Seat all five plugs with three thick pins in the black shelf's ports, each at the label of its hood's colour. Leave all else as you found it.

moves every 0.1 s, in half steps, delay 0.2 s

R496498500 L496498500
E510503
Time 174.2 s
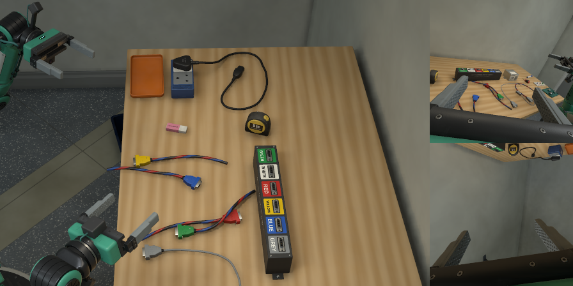C549 R462775444557507582419523554110e419858369 L415779554584507447448484416110e330857605

E536510
E569520
E597528
E607531
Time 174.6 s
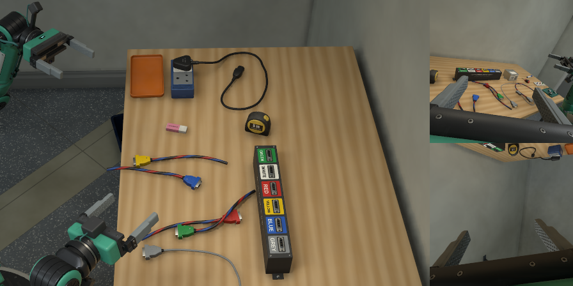C549 R462775444557507582419523554110e419858369 L415779555584507447448484416110e330857605

E597528
E566519
hold
hold
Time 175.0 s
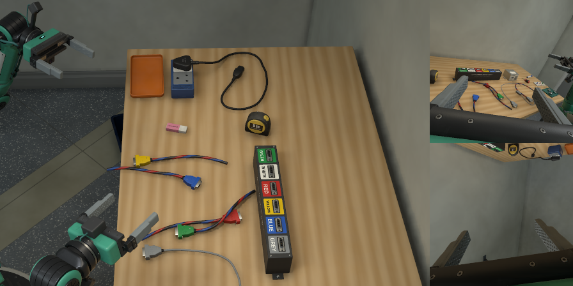C549 R462775444557508582419523554110e419858369 L415779555584507447448484416110e330857605

hold
hold
hold
hold
R509488520496500500460
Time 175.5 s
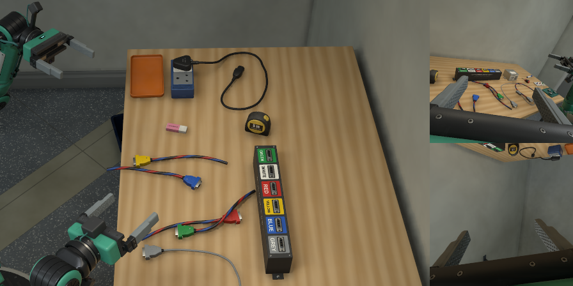C549 R462775444557507582419523554110e419858369 L415779555584507447448484416110e330857605

R523480543492498500460
R534476563482496501462
R540480573470494503500
R542496575464494505500
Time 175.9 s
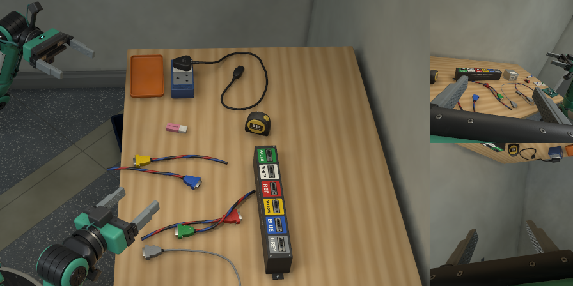C549 R465773449556511582419525552071e422852367 L415779554584507447448484416110e330857605

R540518571462494505500
R536544563462494505500
R530562553462494505500 L498498500
R525574545462494505500
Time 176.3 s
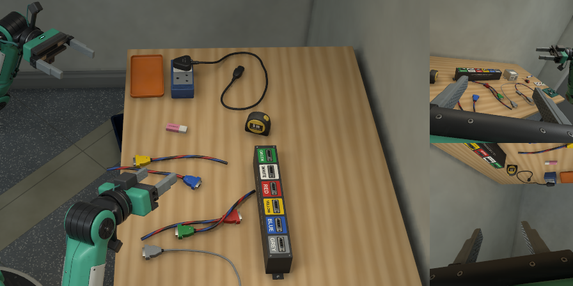C549 R475774465552535578415534541066e428824359 L415779555584507447448484416110e330857605

R521580539462494505500
R517584533462492505500
R515586527462492505500
R515586525462494505500e513412524
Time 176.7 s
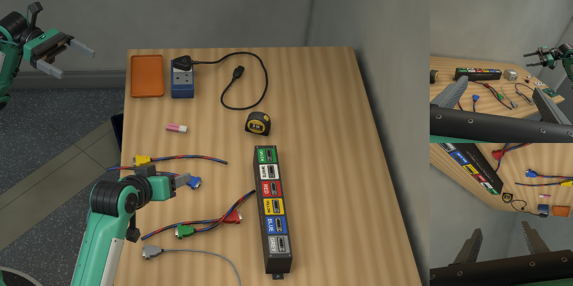C549 R481791474546557568412540527066e429804358 L415779554584507447448484416110e330857605

R513586524462494505500e517408535
R513586524462494505500
R513584520462494505500
R511584518462494505500
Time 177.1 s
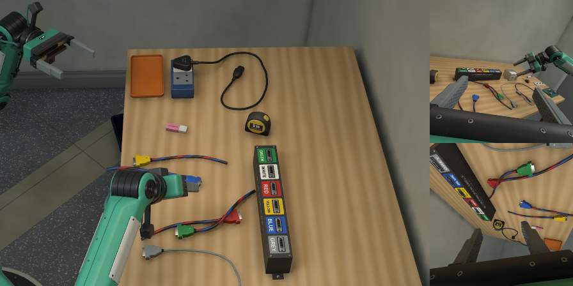C549 R484810479541576551410541510066e432785363 L415779554584507447448484416110e330857605

R509584518464492505500
R509586516464492505500
R510586512462494505500e537450593
R506580508464494503500e537466593
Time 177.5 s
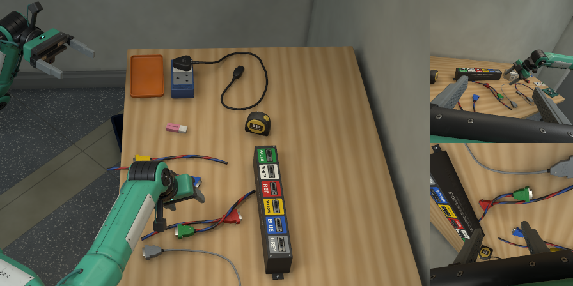C549 R488828483535588531408538495066e437767377 L415779555584507447448484416110e330857605

R502572504468494503500
R500558498474496503500
R498542496480492501500
R496522498478464499500
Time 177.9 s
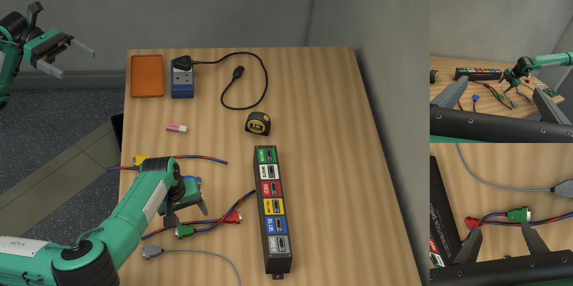C549 R489845484531595509407532481066e444759395 L415779555584507447448484416110e330857605

R496504498474430497500
R498496500470408497500
R498496500468398497500e504510498
R498498500466394497500
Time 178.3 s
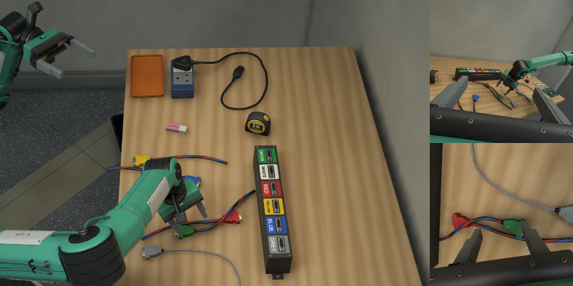C549 R489850484530595503420527446066e447758402 L415779555584507447448484416110e330857605

R498498500466396495500
R498496500470406495500
R496496500474422497500
R496498500484452499500
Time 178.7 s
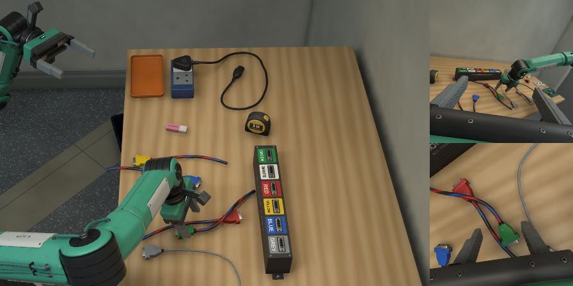C549 R489850484531595503481509402066e447759401 L415779554584507447448484416110e330857605

R498498500
hold
hold
hold
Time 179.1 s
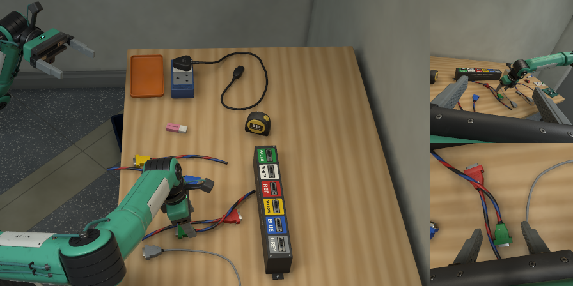C549 R489850484530595503511500401066e447759401 L415779555584507447448484416110e330857605

hold
R496496500
R494496500
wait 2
R498496500
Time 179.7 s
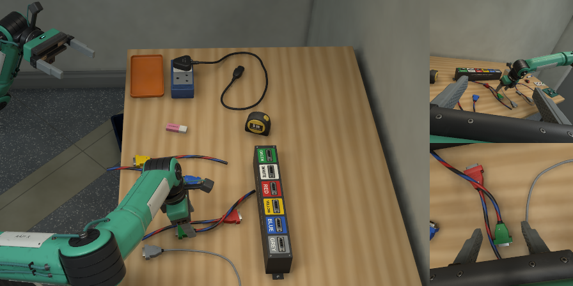C549 R489849484530595503510500401066e447759401 L415779554584507447448484416110e330857605

hold
R498498500500500504500
R496498502500500512500
R496500502497500520500
R494500500497500528500
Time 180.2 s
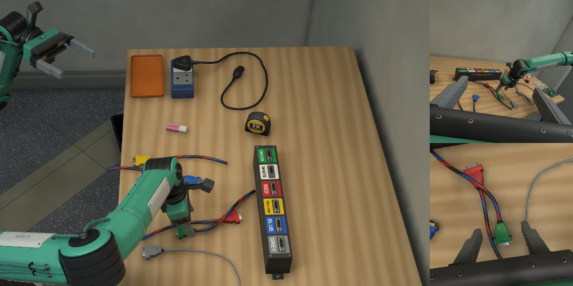C549 R489849484528596503510500401066e447759401 L415779555584507447448484416110e330857605

R492502500495500534500
R492498500497500536500
R492498502497500538500
R492498502497500536500
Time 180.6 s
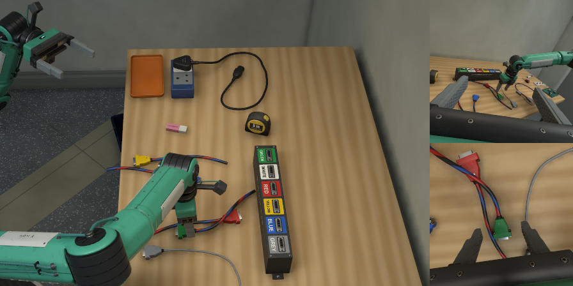C549 R488850484507600500510500401066e449761403 L415779554584507447448484416110e330857605

R492498502495500536500
R492496500495500536500
R492496500497500536500
R492496502497500536500
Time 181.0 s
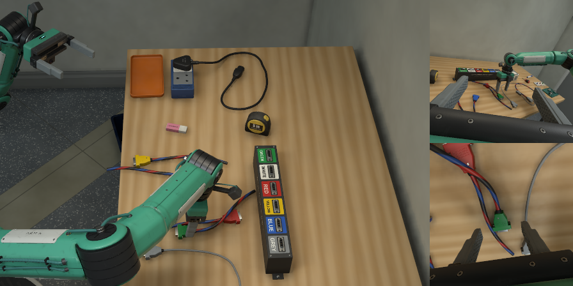C549 R487850484480598498510500401066e452765408 L415779554584507447448484416110e330857605

R492494502497500534500
R494494502497500532500
R494494500495500528500
R496496500497500522500
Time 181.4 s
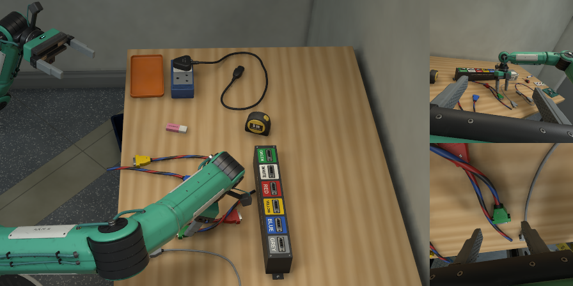C549 R486849485456590496510501401066e456770415 L415779555584507447448484416110e330857605

R496496500498500514500
hold
hold
hold
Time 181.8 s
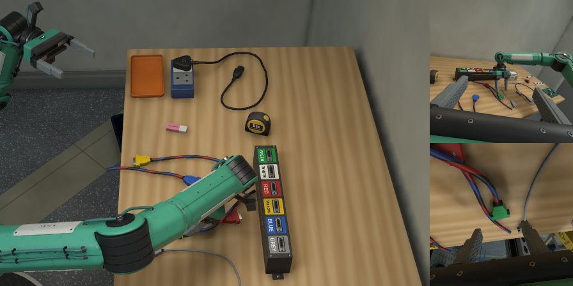C549 R486849485443582494510500401066e458773420 L415779554584507447448484416110e330857605

R498506500500500500468
R498516498500502500500
R498526498
R496532498500502500500
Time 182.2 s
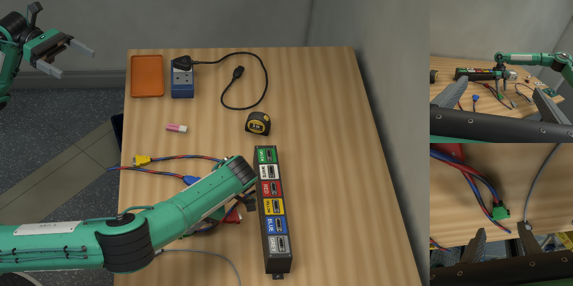C549 R486850485443582494510500400042e458774421 L415779554584507447448484416110e330857605

R496532500
R496530500
R498522500
R498516500
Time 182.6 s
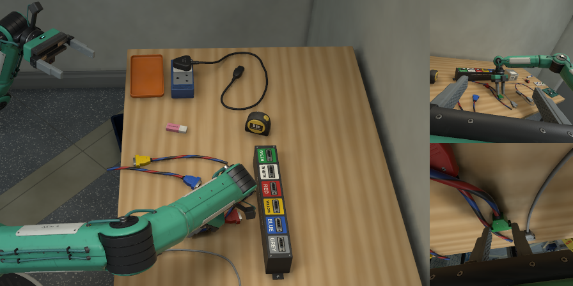C549 R485857484443582495509500400034e459776421 L415779554584507447448484416110e330857605

R498510500
R498510500498500500466
hold
hold
